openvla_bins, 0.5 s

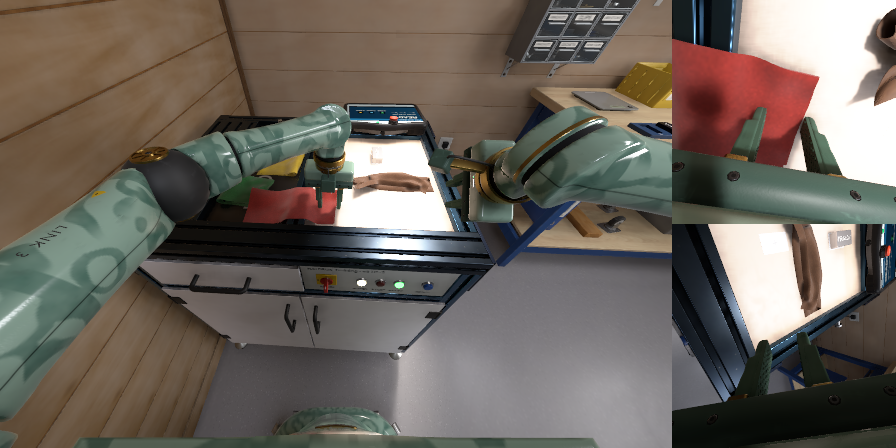R 221 -57 421, 3 2 100, 5 -100 2, 29. L -17 -56 599, -2 64 77, 100 6 -2, 39. Base. Head 0 49. Camera 1327, 0 -66 -75

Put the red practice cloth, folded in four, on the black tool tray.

128 128 128 128 128 128 67 125 128 129 127 127 128 64 128 128 128 128 128
